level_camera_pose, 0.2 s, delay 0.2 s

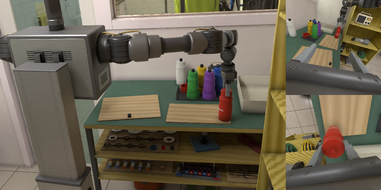R 394 658 1423, 0 100 0, 5 0 100, 57. L -294 551 1549, 98 18 -6, -6 0 -100, 96. Base. Camera 830, -3 41 91, 100 7 0
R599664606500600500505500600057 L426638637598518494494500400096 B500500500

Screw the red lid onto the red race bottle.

R599664606500600500505500600075
